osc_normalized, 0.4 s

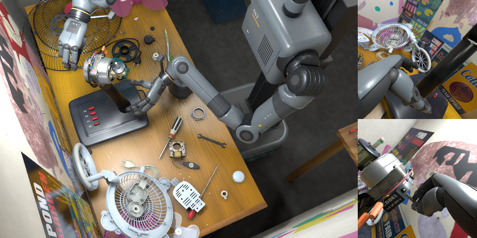R 766 -61 400, 36 37 -86, 46 73 50, 2, tips 17 38 123, 24 56 125, 6 55 125, -14 43 56. L 610 -19 154, 85 -34 -40, -33 -94 7, 96, tips 17 9 123, 29 -103 124, 6 -106 124, -18 -105 121. Base. Camera 675 587 1384, -16 -35 -93, -94 33 4

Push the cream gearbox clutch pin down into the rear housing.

[0.000, 0.000, 0.000, 0.000, 0.000, 0.000, 1.00, 0.000, 0.000, 0.000, 0.000, 0.000, 0.000, 0.000, 0.000, 0.000, 0.000, 0.000, 0.000, 0.224, -0.064, -0.134, 0.000, 0.000, 0.000, -0.53, 0.001, -0.043, 0.002, 0.000, 0.050, 0.004, 0.000, 0.058, 0.000, 0.004, 0.053, 0.000, 0.000, 0.000, 0.000]
